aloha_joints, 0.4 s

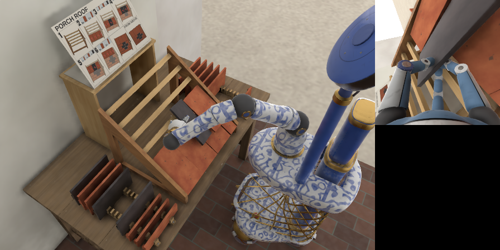R joints -47 49 -3 74 -50 88 -14, 543 203 955, 32 -79 -51, 41 61 -68, 4, tips 0 -14 144, 3 6 145, -6 6 144. Torso joints 481. Base. Camera -30 1040 2173, 34 -53 -78, -85 -53 -1
[-0.817, 0.859, -0.052, 1.300, -0.881, 1.543, -0.239, 0.03, 0.000, -0.014, 0.144, 0.003, 0.006, 0.145, -0.006, 0.006, 0.144, 0.481, 0.000, 0.000, 0.000]

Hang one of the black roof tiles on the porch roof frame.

[-0.835, 1.138, -0.099, 0.990, -0.888, 1.739, -0.283, 0.22, 0.000, 0.012, 0.127, -0.028, -0.016, 0.112, 0.024, -0.014, 0.115, 0.481, 0.000, 0.000, 0.000]
